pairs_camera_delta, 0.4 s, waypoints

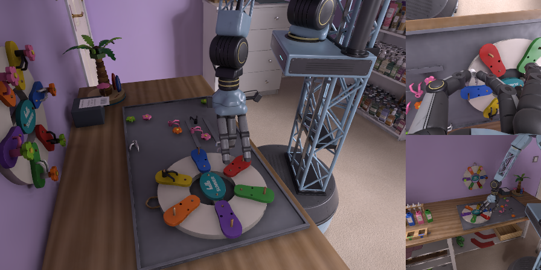R 81 17 843, 4 88 48, 14 47 -87, 10, tips 0 -17 176, 30 114 166, 0 17 178, -30 110 168. Camera 579, 1 -82 -57

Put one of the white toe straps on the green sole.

position x=+51 y=+51 z=-91 rotation rx=-0.1 ry=+11.7 rz=+4.4 grip=-10 thumb thumb_x=+0 thumb_y=+3 thumb_z=-2 index index_x=+0 index_y=-3 index_z=+2 middle middle_x=+0 middle_y=-6 middle_z=-2 ring ring_x=+0 ring_y=+0 ring_z=+0
